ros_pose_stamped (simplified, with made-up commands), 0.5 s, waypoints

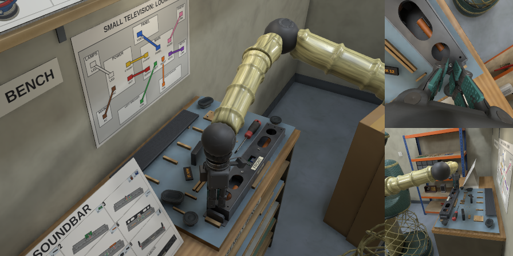R 692 51 88, -1 0 -100, -24 97 0, 15. Base. Camera 631 727 897, 15 -77 -62, -98 -18 -1
pose: {position: {x: 0.6921, y: 0.0506, z: 0.0883}, orientation: {x: 0.121, y: -0.993, z: -0.001, w: 0.004}}
gripper: {position: 0.0146}
base: {forward: 0.0000, left: 0.0000, turn_left: 0.000}

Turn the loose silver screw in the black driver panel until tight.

pose: {position: {x: 0.6862, y: 0.0585, z: 0.0868}, orientation: {x: 0.504, y: -0.864, z: 0.000, w: 0.002}}
gripper: {position: 0.0000}
base: {forward: 0.0001, left: 0.0000, turn_left: 0.000}
